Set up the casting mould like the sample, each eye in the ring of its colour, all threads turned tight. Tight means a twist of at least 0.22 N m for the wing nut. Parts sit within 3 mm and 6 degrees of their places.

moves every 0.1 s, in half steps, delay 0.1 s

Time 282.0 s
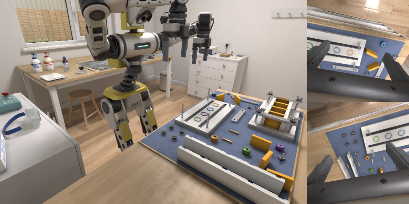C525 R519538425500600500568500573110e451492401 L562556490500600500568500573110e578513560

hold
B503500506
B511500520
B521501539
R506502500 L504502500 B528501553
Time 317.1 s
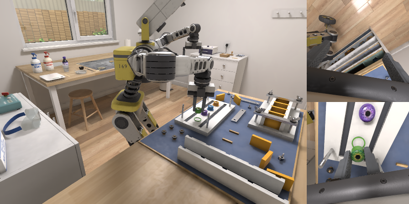C525 R549598425501600500597499476026e502534371 L569570574500600500600500496110e520539622

hold
L500500502
hold
L500500500
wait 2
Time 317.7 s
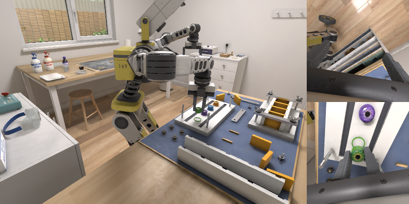C525 R549598425500600500597500476026e502533371 L569570575500600500600500497110e520539622

R502516500
R502530502500498502500
R502538502
R502534500
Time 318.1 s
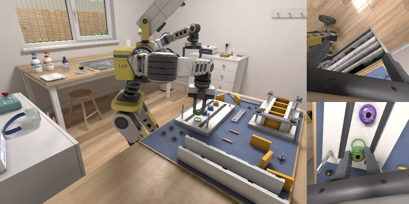C525 R550602425500600500597500477026e503534371 L569570575500600500600500497110e520539622

R500522500
hold
hold
hold
R500504500
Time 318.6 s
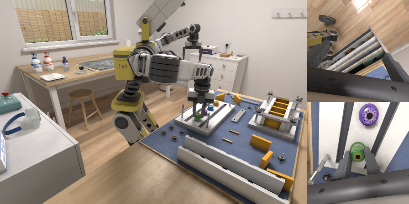C525 R550606425500600500597500477026e504535372 L569570575500600500600500497110e520539622

R502508500
R502510500
R500512500
hold
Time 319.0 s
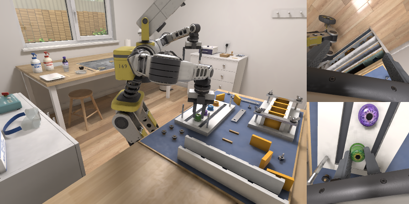C525 R550607425500600500597500477026e505536372 L569570575500600500600500497110e520539622

hold
hold
R500500500500500500511
hold
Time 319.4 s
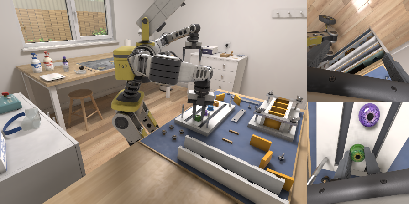C525 R550608425500600500597500477026e505536372 L569570575500600500600500497110e520539622

hold
hold
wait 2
R500478498
R500454494500498500500
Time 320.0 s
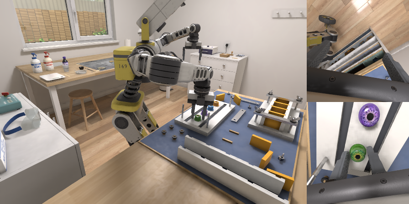C525 R550608425499600500597501477037e505536372 L569570575500600500600500497110e520539622

R498430476500490498500
R499418454500484500491
R499424430500474500500
R498442412500466500500
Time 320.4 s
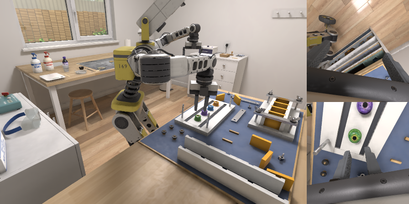C525 R550593419500600500599500486028e498535370 L569570575500600500600500497110e520539622

R496472400500462500500
R498496394498462502500
R498512392498460502500
R498518390498460500500
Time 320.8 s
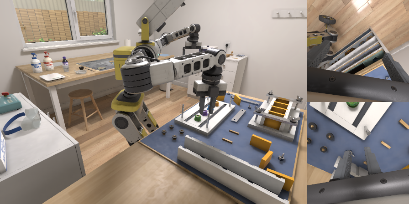C525 R550588397500600500599500513028e486540367 L569570575500600500600500497110e520539622

R496520390498460500500
R496520392498458500500
R498520392500458500500
R498520392500460500500
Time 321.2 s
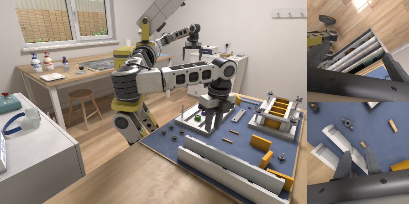C525 R549592374500600500591500542028e478545367 L569570575500600500600500497110e520539622

R498520392498460500500
R498520394498460500500
R500518402498462500500
R502516416498468498500
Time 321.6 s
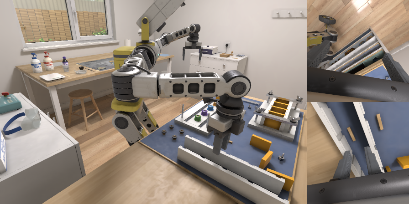C525 R549596352500600501576500565028e478545367 L569570575500600500600500497110e520539622

R501522446498478498500
R503526474498488500500
R502518492
R502506500
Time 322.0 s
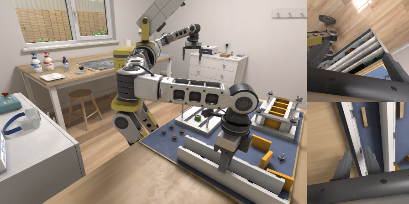C525 R549601342500600500566500575028e481545367 L569570575500600500600500497110e520539622

hold
hold
R500516500
R500530502
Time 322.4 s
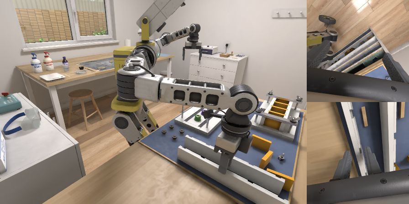C525 R549601342500600500566500575028e481545367 L569570575500600500600500497110e520539622

R500538502
R500534500
R500520500
hold
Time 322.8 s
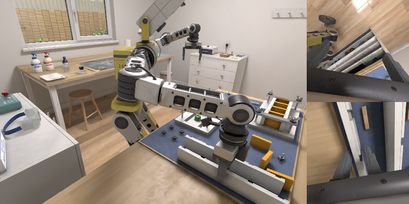C525 R549608342500600500566500575028e482545367 L569570575500600500600500497110e520539622

hold
R500500500500500500472
hold
hold
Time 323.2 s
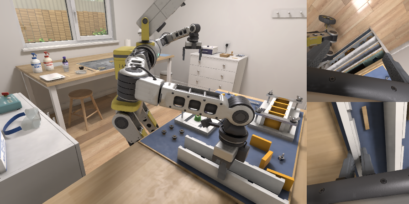C525 R549608342500600500566500575014e482545367 L569570575500600500600500497110e520539622

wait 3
R500480500
R500456500
R502428506500502500500
R502414518500508500500
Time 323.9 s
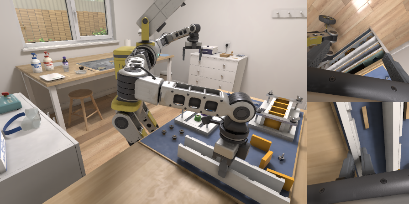C525 R549604342500600500566500575014e481545367 L569570575500600500600500497110e520539622

R507426546500518500500
R509448574500530500500
R512462600500542500500
R514468616500548500500
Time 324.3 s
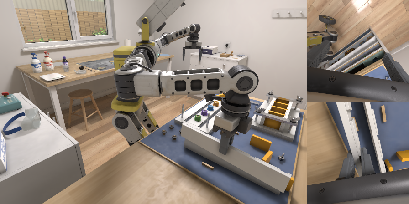C525 R550589353500600499578500563014e480544367 L569570575500600500600500497110e520539622

R516470626502552500500
R516472626502552500500
R516476626502552500500
R515482628502552500500e542472505
